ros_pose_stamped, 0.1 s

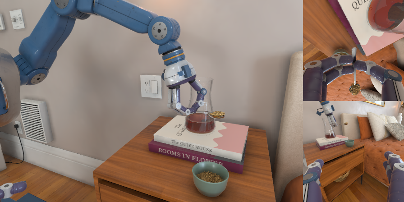R 539 -138 121, 65 74 -13, 75 -66 1, 126, tips 0 -75 146, 12 74 147, -12 74 147. L 711 271 171, 33 3 -94, 55 80 22, 0, tips 0 10 129, 12 -9 129, -12 -5 130. Camera 844 -239 361, -44 85 -28, 89 44 -4
right_pose: {position: {x: 0.5389, y: -0.1376, z: 0.1208}, orientation: {x: -0.684, y: -0.313, z: -0.601, w: 0.269}}
right_gripper: {position: 0.1261}
right_thumb: {thumb_x: 0.0000, thumb_y: -0.0749, thumb_z: 0.1456}
right_index: {index_x: 0.0115, index_y: 0.0736, index_z: 0.1467}
right_middle: {middle_x: -0.0115, middle_y: 0.0736, middle_z: 0.1467}
left_pose: {position: {x: 0.7112, y: 0.2710, z: 0.1714}, orientation: {x: 0.306, y: 0.937, z: 0.067, w: 0.155}}
left_gripper: {position: 0.0000}
left_thumb: {thumb_x: 0.0000, thumb_y: 0.0099, thumb_z: 0.1294}
left_index: {index_x: 0.0115, index_y: -0.0088, index_z: 0.1292}
left_middle: {middle_x: -0.0115, middle_y: -0.0054, middle_z: 0.1301}

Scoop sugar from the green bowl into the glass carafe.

right_pose: {position: {x: 0.5388, y: -0.1374, z: 0.1208}, orientation: {x: -0.684, y: -0.314, z: -0.601, w: 0.269}}
left_pose: {position: {x: 0.6969, y: 0.2926, z: 0.2057}, orientation: {x: 0.240, y: 0.956, z: 0.079, w: 0.147}}
left_thumb: {thumb_x: 0.0000, thumb_y: 0.0077, thumb_z: 0.1279}
left_index: {index_x: 0.0115, index_y: -0.0084, index_z: 0.1291}
left_middle: {middle_x: -0.0115, middle_y: -0.0041, middle_z: 0.1294}
